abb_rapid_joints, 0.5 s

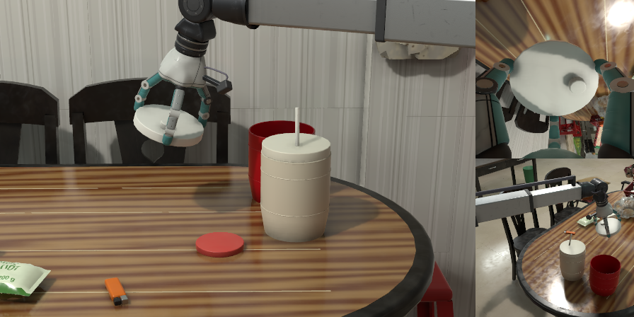R joints -62 212 212 0 -71 -60, 486 837 205, 14 28 -95, -54 82 16, 129, tips 0 -74 147, 62 35 148, -63 35 147. Torso joints 708. Camera -987 718 630, 95 -1 -32, -1 -100 0
MoveAbsJ [-62.4,212.4,212.4,0.2,-71.4,-59.8], vmax, fine, tool0;
g_MoveTo 128.8;
Set_thumb [0.0,-73.6,147.2];
Set_index [61.6,35.4,147.5];
Set_middle [-63.5,35.3,147.3];
Set_torso [707.5];

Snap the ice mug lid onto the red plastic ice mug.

MoveAbsJ [-55.3,179.4,179.4,0.0,-65.6,-59.8], vmax, fine, tool0;
g_MoveTo 114.1;
Set_thumb [0.0,-43.2,149.4];
Set_index [22.1,12.2,146.4];
Set_middle [-23.0,10.8,147.2];
